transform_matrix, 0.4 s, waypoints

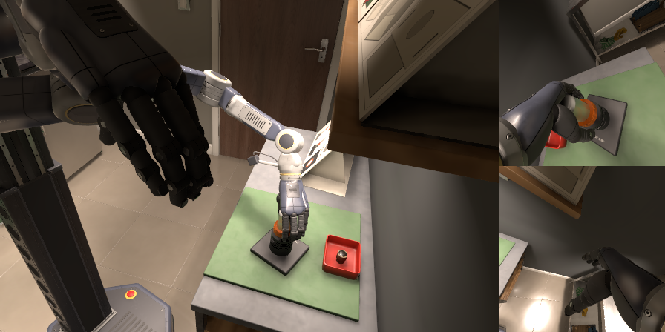R 545 -103 1422, 0 0 -100, 100 0 0, 96, tips 15 -12 123, 21 106 124, 4 106 125, -13 107 122, -28 104 102. L 526 333 937, 0 0 -100, -63 77 0, 67, tips 14 -6 124, 21 -87 125, 3 -88 125, -12 -88 122, -27 -88 109. Base. Camera 746 -267 1592, -40 70 -59, 84 53 6
right matrix: 0.000 1.000 -0.002 0.545 1.000 0.000 -0.003 -0.103 -0.003 -0.002 -1.000 1.422; gripper: 0.096; thumb: 0.015 -0.012 0.123; index: 0.021 0.106 0.124; middle: 0.004 0.106 0.125; ring: -0.013 0.107 0.122; little: -0.028 0.104 0.102
left matrix: -0.774 -0.633 -0.002 0.526 -0.633 0.774 0.004 0.333 -0.001 0.005 -1.000 0.937; gripper: 0.067; thumb: 0.014 -0.006 0.124; index: 0.021 -0.087 0.125; middle: 0.003 -0.088 0.125; ring: -0.012 -0.088 0.122; little: -0.027 -0.088 0.109
base: 0.000 0.000 0.000

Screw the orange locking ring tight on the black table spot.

right matrix: 0.000 1.000 -0.004 0.547 1.000 0.000 -0.003 -0.104 -0.003 -0.004 -1.000 1.421
left matrix: -0.280 -0.960 -0.010 0.527 -0.960 0.280 0.004 0.332 -0.001 0.010 -1.000 0.937; thumb: 0.015 -0.006 0.124; index: 0.021 -0.088 0.125; little: -0.028 -0.090 0.109
